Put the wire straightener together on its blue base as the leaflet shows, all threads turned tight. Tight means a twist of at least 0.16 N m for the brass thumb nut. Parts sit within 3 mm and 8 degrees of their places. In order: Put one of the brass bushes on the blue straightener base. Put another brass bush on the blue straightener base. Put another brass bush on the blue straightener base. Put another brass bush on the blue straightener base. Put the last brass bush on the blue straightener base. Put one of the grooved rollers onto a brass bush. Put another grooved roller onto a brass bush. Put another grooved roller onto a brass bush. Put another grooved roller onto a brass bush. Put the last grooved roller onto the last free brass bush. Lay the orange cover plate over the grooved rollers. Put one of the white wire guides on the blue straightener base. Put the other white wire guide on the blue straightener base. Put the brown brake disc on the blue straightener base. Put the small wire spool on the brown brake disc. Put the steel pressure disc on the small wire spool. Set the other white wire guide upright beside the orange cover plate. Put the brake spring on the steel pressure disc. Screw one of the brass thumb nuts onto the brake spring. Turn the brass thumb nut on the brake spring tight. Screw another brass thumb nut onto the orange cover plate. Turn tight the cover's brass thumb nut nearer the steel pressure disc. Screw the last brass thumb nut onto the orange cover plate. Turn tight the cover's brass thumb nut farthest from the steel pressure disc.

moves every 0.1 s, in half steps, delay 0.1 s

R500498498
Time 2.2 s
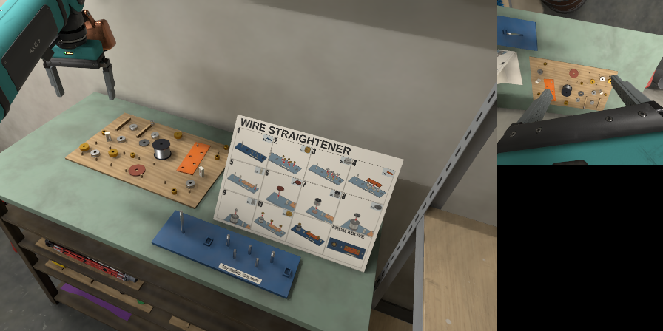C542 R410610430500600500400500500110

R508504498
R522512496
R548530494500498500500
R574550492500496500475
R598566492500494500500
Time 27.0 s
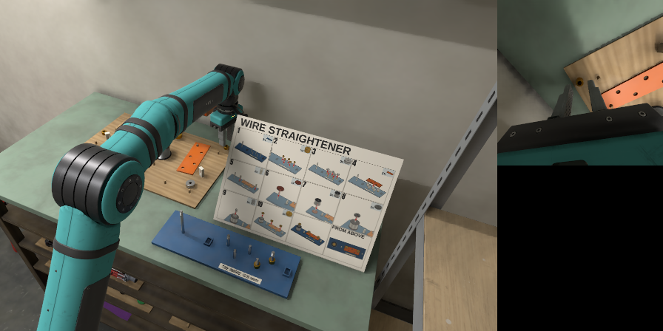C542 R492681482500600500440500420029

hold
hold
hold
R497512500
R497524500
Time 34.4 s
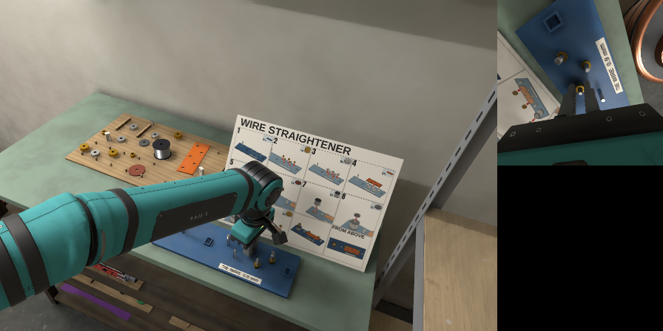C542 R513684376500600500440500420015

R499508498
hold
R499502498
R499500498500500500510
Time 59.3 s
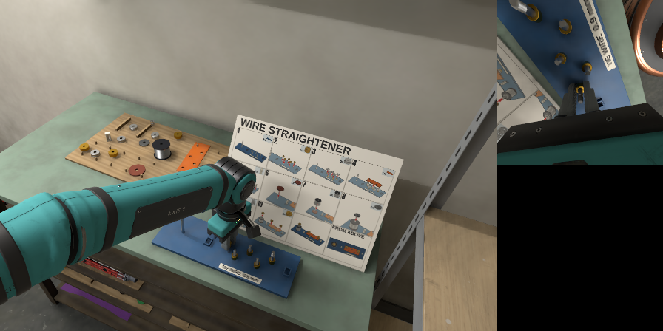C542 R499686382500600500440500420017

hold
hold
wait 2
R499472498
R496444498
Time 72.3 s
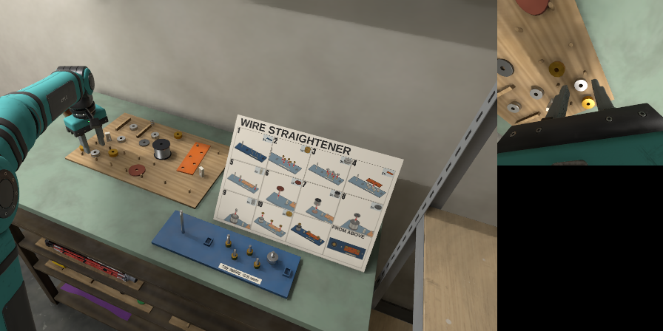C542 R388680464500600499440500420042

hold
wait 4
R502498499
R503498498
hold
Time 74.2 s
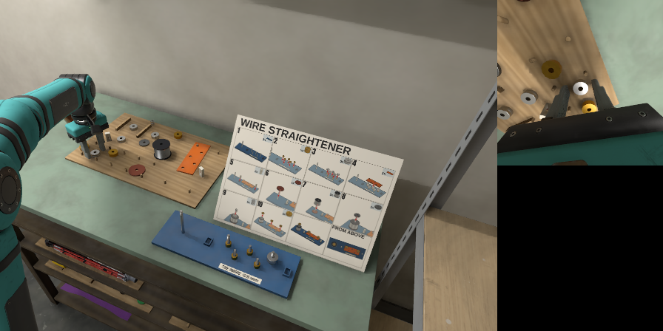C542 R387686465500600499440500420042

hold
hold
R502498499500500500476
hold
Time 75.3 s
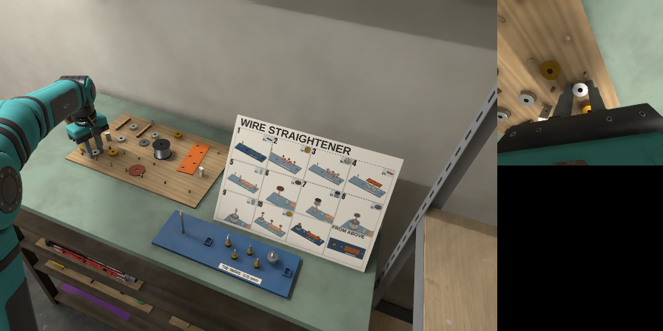C542 R387687465500600499440500420027

R561416452503498500500
R588428434500496500500
R606446421500494500500
R615464413500494500500
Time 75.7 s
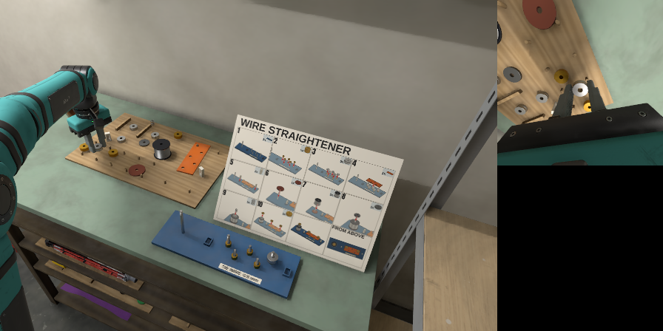C542 R394675460500600500441500419027

R619478409500494500500
R620484407500494500500
R620488406499494498500
R621490407499494498500
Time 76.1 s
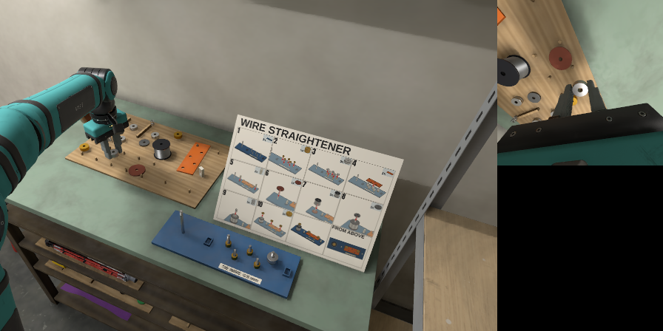C542 R412671447499600501444500417027

R620490407499492498500
R623490406499492498500
R623490406499492498500
R621490407499492498500
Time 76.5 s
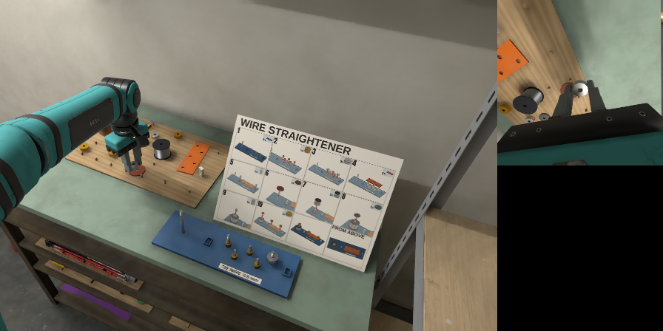C542 R430670433499600500447500415027

R621490406499492498500
R621490406499492498500
R622490407499492498500
R622490407499492498500
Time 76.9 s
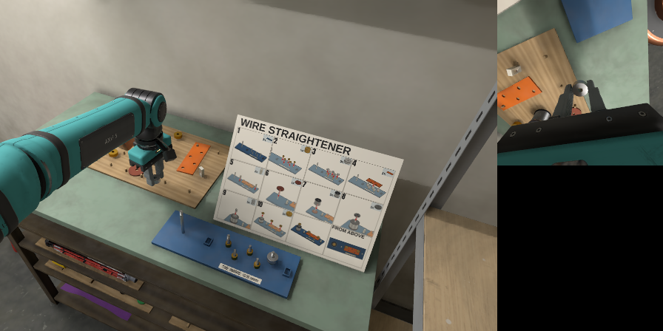C542 R449669419499600500450500413027

R620490407499492498500
R620492407
R620490407499494498500
R621490408499494498500
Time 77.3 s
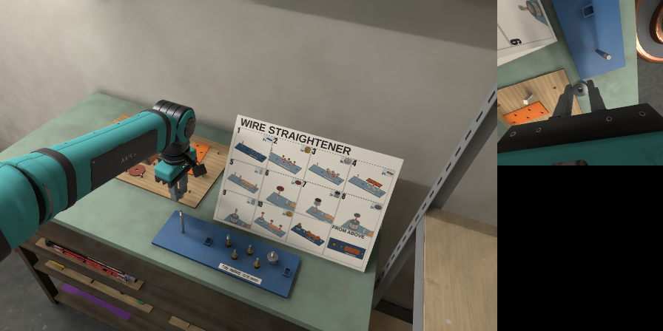C542 R467668405499600500454500411027

R621490407499492498500
R621490406499492498500
R621492405499492498500
R622494407499494498500
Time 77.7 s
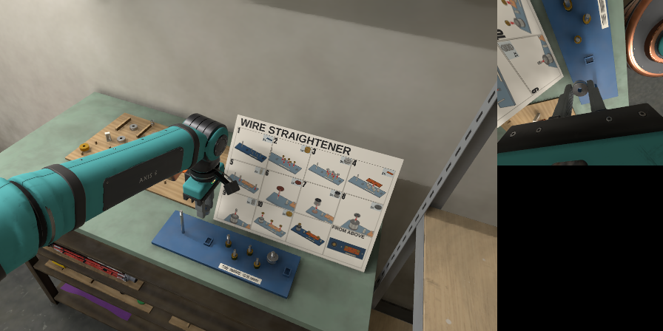C542 R485666391499600500457500410027

R622498406499494498500
R617508410499494498500
R611520416
R592536430499496498500
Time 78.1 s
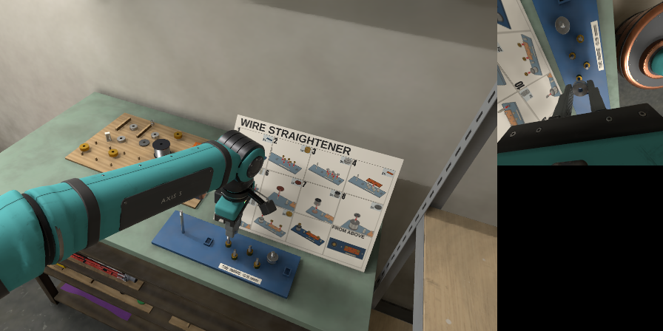C542 R504666377499600501460500408027

R571546446
R545548464
R526540478499498498500
R511526489
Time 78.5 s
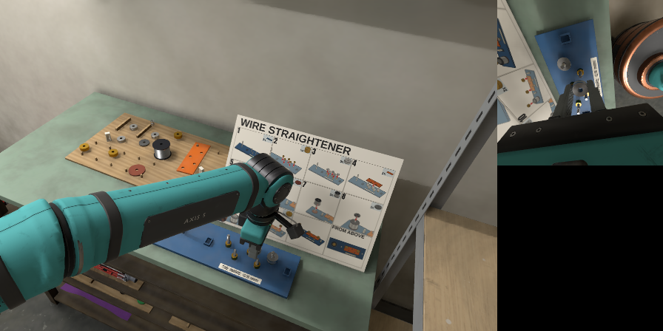C542 R516673368500600500462500407027

R503514497
hold
hold
hold
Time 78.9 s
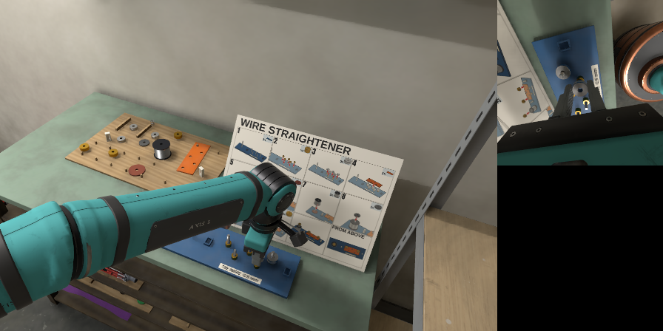C542 R518676367500600500463500407027

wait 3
R497496497
hold
hold
R497498499
R496500500
R496504500
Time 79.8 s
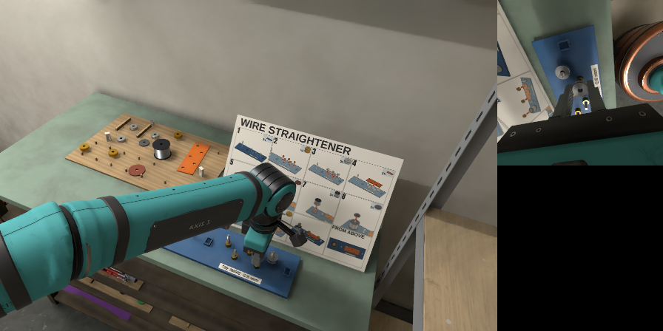C542 R518676367500600500463500407027

R497508499
R497510499
R499512498
R497512499
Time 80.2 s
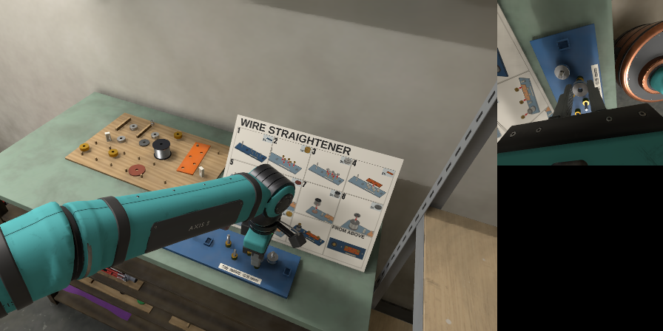C542 R517678367500600500463500407027

R499512498
R497512499
R499512498
R497512497
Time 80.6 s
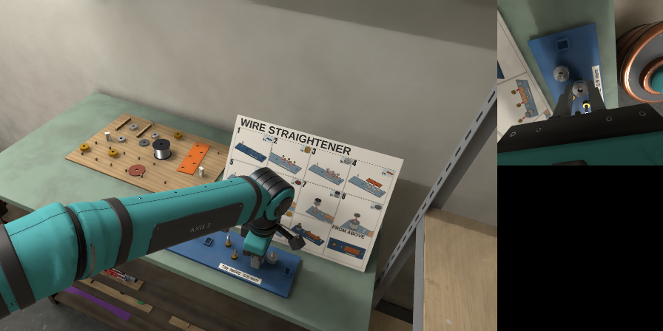C542 R517680367500600500463500407027

R499512496
R497510499
R499508498
hold
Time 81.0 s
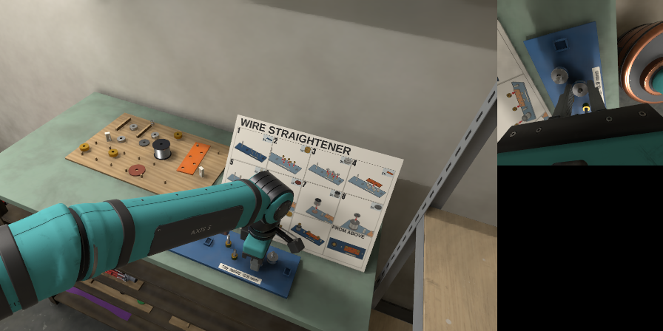C542 R517682367500600500463500407027

R499502498
R497500499500500500510
R497498499500500500508
hold
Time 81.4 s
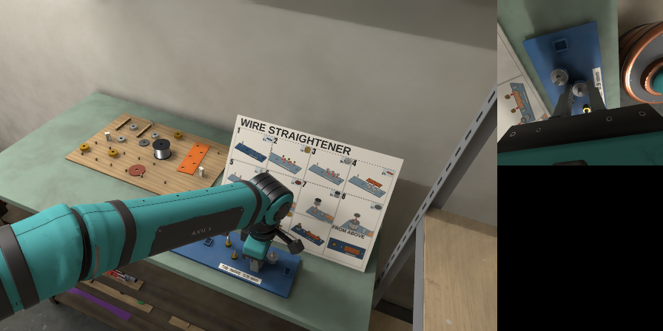C542 R517683367500600500463500407030

hold
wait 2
R496474500
R491450506
R472430526
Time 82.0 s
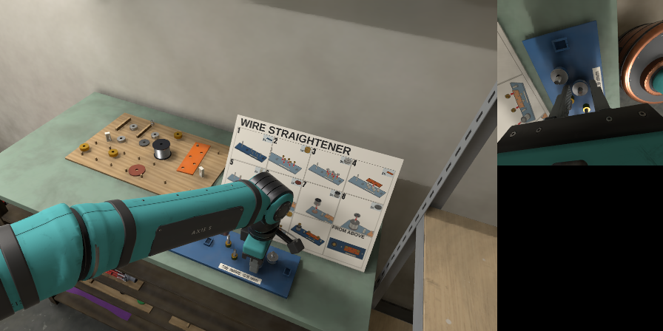C542 R517682367500600500463500407035

R449428549
R424442574
R407458591500500500503
R398476601
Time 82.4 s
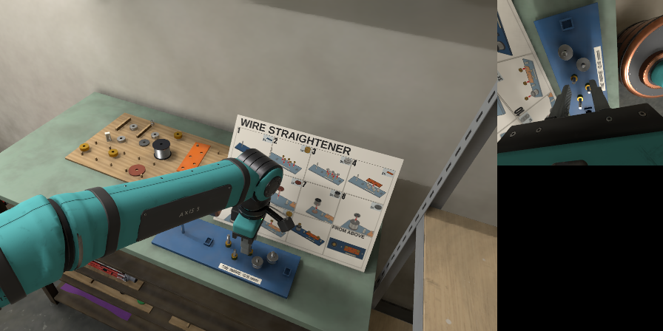C542 R510672375500600500463500407037

R394488605
R392496608
R391500609
R391500609
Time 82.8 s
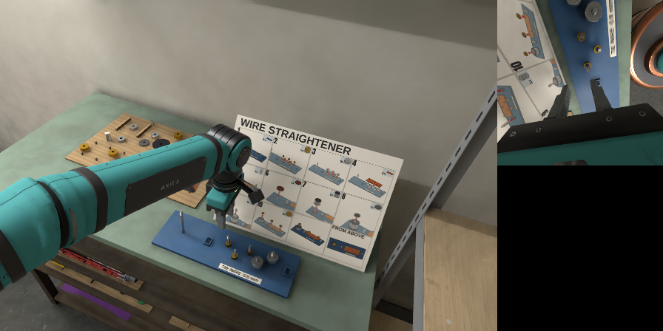C542 R494670391501600499463500407038

R391500609503500501503
R391500609
R391502609
R391502609
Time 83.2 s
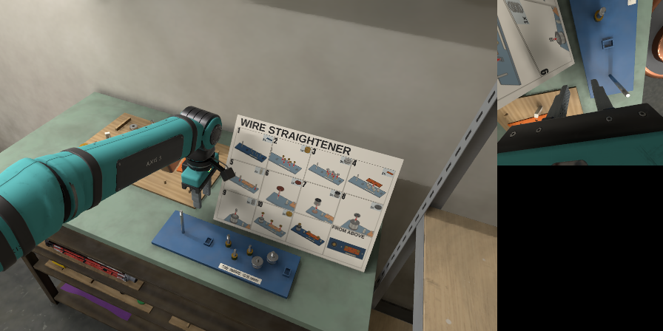C542 R478670407501600500462500407041

R390500607
R390502607
R391500609
R391502609
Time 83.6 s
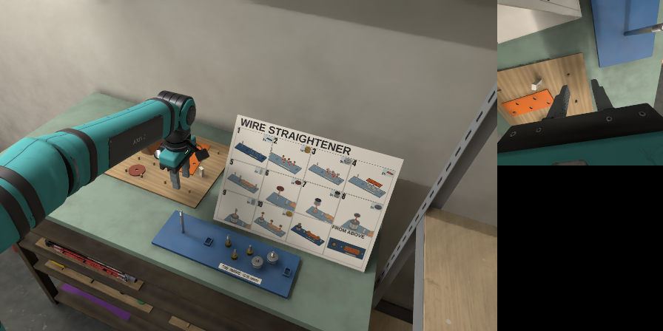C542 R462671424501600500462500407041

R391502609
R391502609
R391502609
R391502609
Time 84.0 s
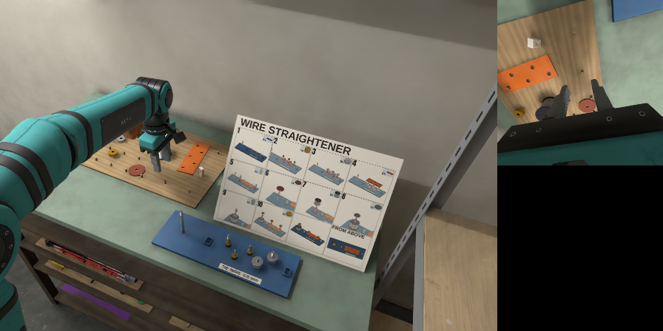C542 R445671441501600500462500407041

R391502609
R391502609
R391502609
R391502609
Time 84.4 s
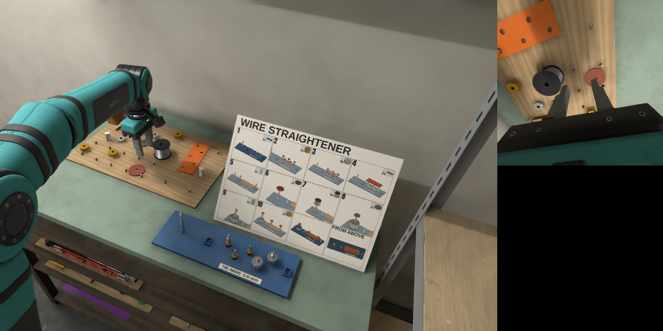C542 R429672458501600500462500407041

R393506608
R397512604
R402520598
R415530584
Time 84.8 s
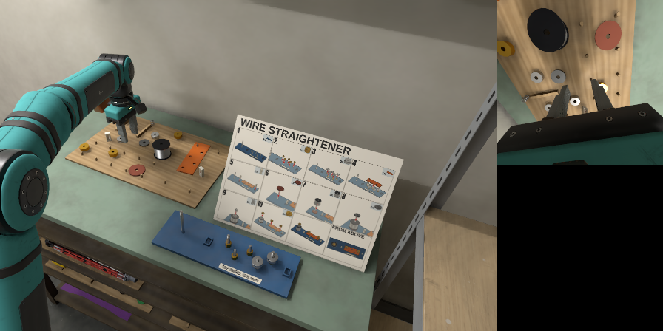C542 R413673474500600500462500407041

R432538566
R455540544
R476536525
R489524511
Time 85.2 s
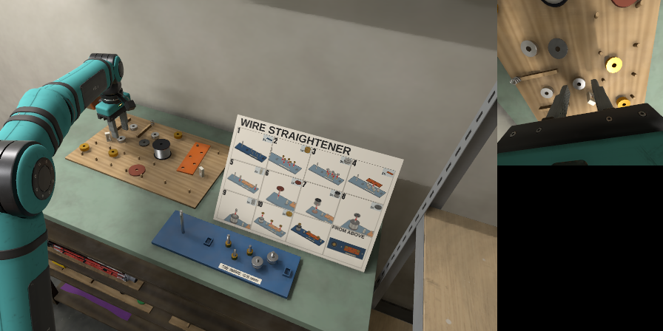C542 R403679484500600500462500407041

hold
R498504501
hold
hold
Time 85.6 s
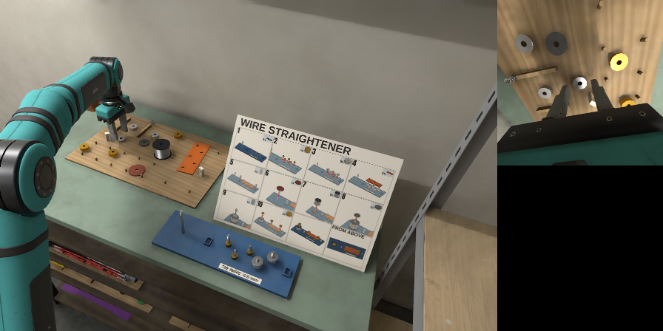C542 R402681485500600500462500407041

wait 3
R501498497
hold
hold
R503512497
R504526498
R502532499
R502528499
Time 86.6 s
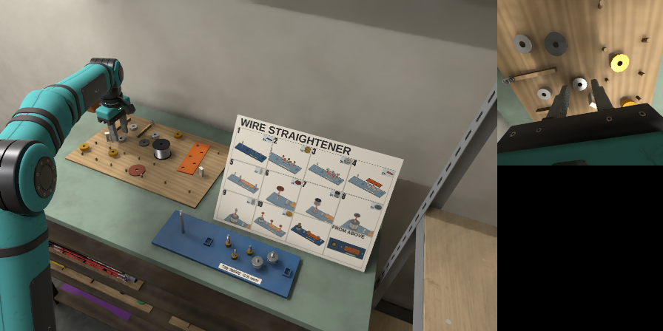C542 R402683485500600500462500407041

R499516498
hold
hold
hold
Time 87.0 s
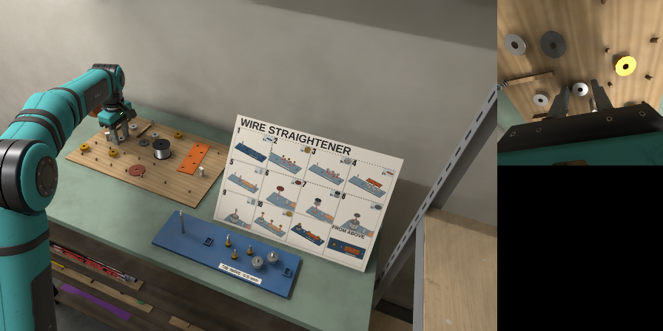C542 R402687485500600500462500407041

R501498497500500500477
hold
hold
hold
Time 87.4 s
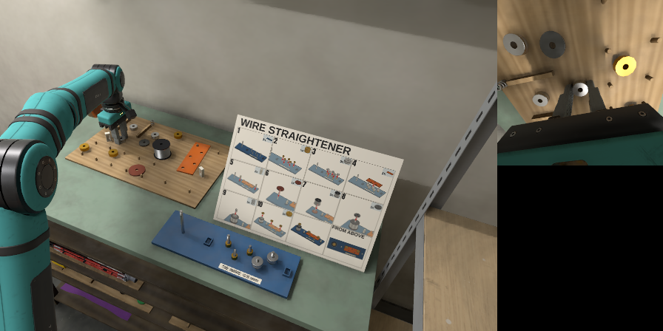C542 R402687485500600500462500407027

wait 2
R505472496
R512448487
R533426465
R558420442
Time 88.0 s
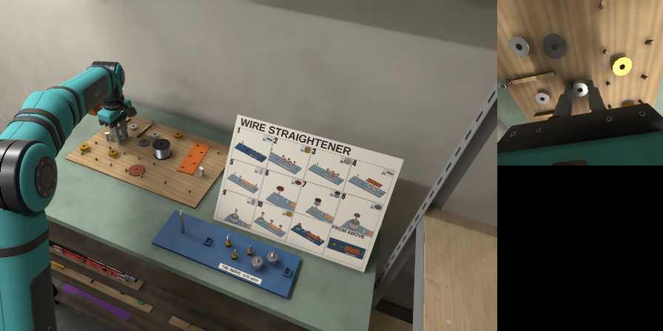C542 R403683484500600500463500407027

R582432420
R597448405
R604466395
R607478392
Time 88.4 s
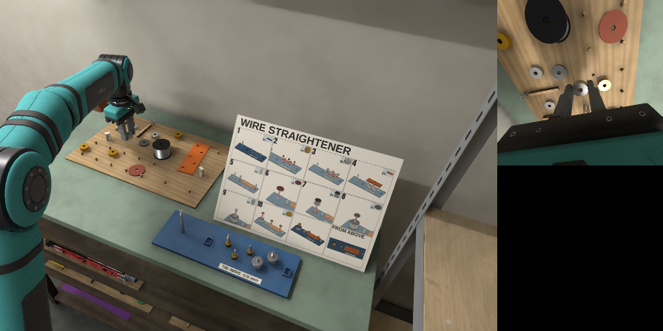C542 R415674473500600501462501407027

R609484391
R609488391
R609490391
R608490389
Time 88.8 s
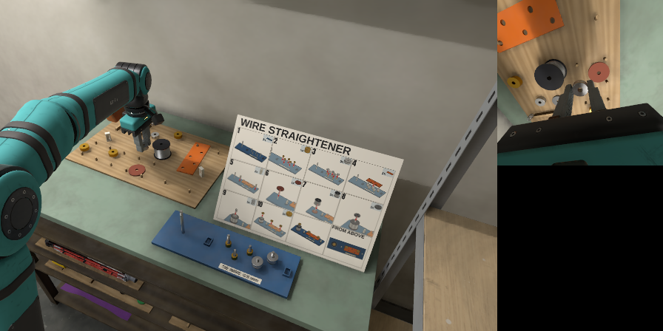C542 R431671457500600501463500407027

R608490389
R608490389
R608490389
R608488389
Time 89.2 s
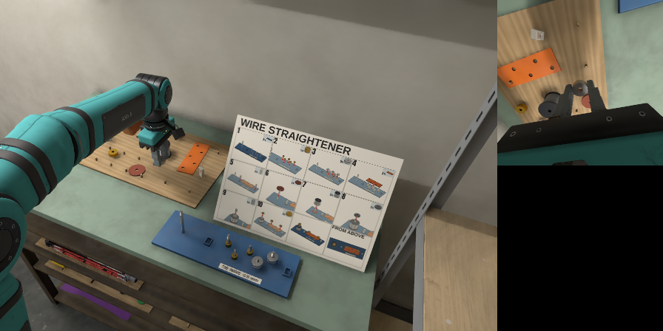C542 R448670440500600501463501407027

R609488391
R609488391
R609490391
R609490391
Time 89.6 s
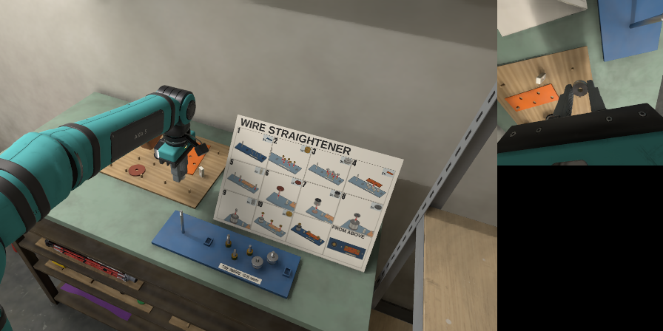C542 R465669424499600501463501407027

R608490389
R608488389
R608488389
R609490391
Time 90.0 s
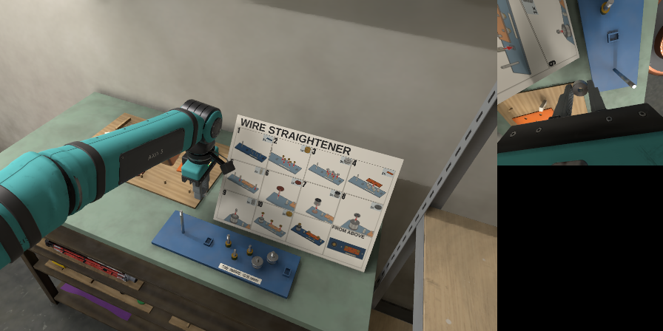C542 R481668407499600501463501407027

R609492391
R609496391
R605504392
R599514399
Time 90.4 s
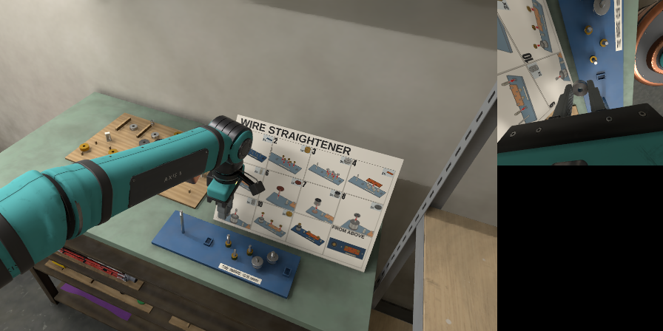C542 R498667391499600501463501407027

R584528414
R567538432
R544542454
R525538472
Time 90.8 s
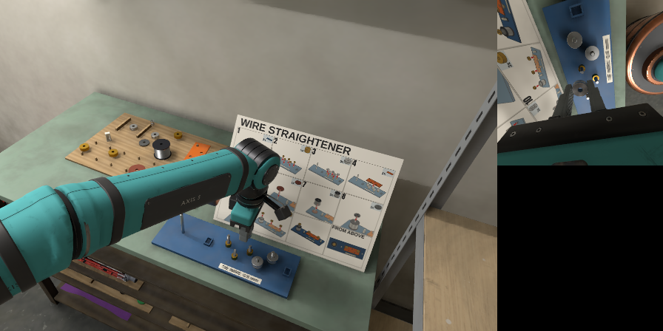C542 R511672378500600501462500407027

R510526487
hold
hold
hold
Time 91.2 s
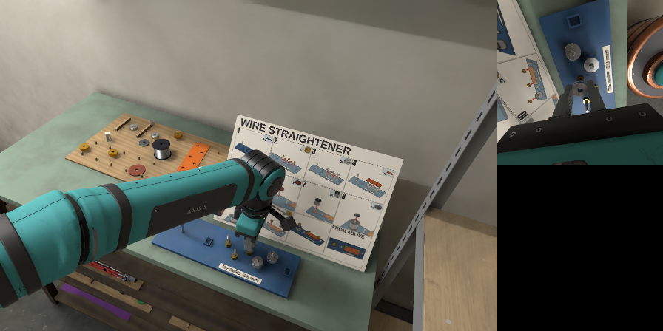C542 R513676376500600500462500407027

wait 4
R497498497
hold
hold
R497496499
hold
hold
R497498499
R497500499
R497504499
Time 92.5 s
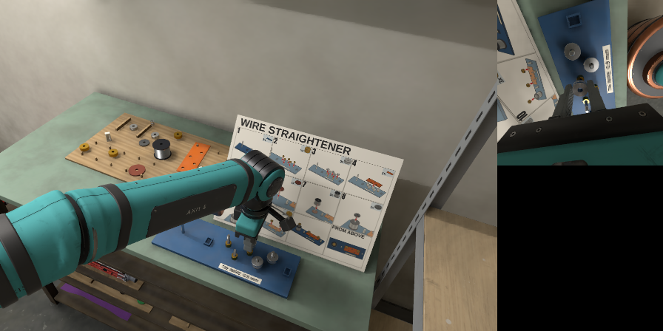C542 R513676376500600500462500407027

R499506498
R498510496
R498512496
R497512499
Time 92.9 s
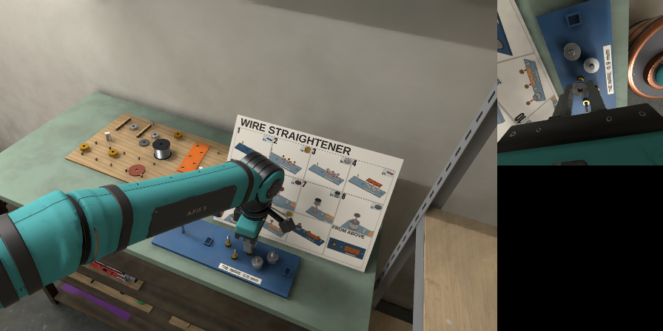C542 R513678376500600500462500407027

R497512499
R497512499
R499512498
R499512498
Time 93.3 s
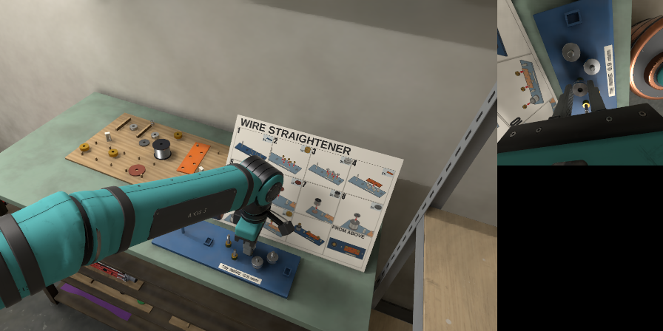C542 R513680376500600500462500407027

R499512498
R499512498
R497508499
R497506499
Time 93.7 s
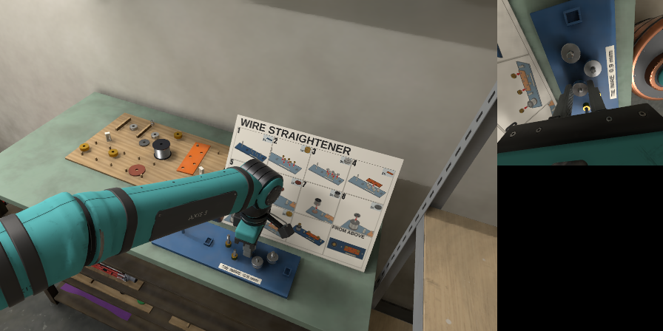C542 R513682376500600500462500407027

hold
R499500498500500500510
R499498498500500500508
hold
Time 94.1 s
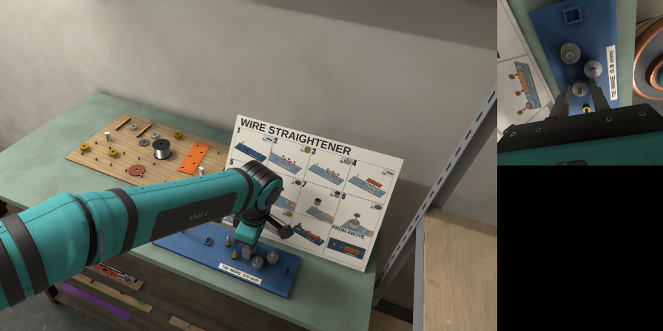C542 R513683376500600500462500407035

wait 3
R496472500
R489448505
R466430522
R442428543
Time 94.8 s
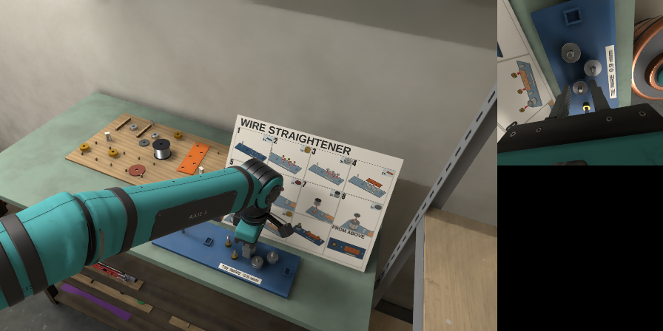C542 R513681376500600500462500407035

R414442565
R396458579500500500503
R385474588
R380488592500500500503
